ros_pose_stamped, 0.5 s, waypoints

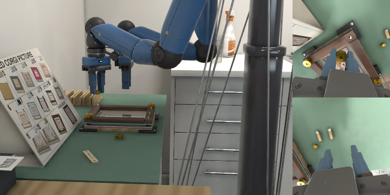R 370 -240 91, 0 0 -100, -1 -100 0, 42. L 455 -47 110, 0 1 -100, -69 -72 -1, 23. Base. Camera 177 1348 418, 7 -97 -23, -100 -7 0
right_pose: {position: {x: 0.3703, y: -0.2397, z: 0.0913}, orientation: {x: 1.000, y: -0.006, z: 0.001, w: 0.001}}
right_gripper: {position: 0.0422}
left_pose: {position: {x: 0.4546, y: -0.0467, z: 0.1100}, orientation: {x: -0.928, y: 0.372, z: 0.000, w: 0.007}}
left_gripper: {position: 0.0231}
base: {forward: 0.0000, left: 0.0000, turn_left: 0.000}

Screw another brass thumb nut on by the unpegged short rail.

right_pose: {position: {x: 0.3698, y: -0.2395, z: 0.0915}, orientation: {x: 1.000, y: -0.006, z: 0.000, w: 0.001}}
left_pose: {position: {x: 0.4601, y: -0.0788, z: 0.1005}, orientation: {x: -0.938, y: 0.348, z: 0.000, w: 0.002}}
left_gripper: {position: 0.0127}
base: {forward: -0.0004, left: 0.0000, turn_left: 0.000}
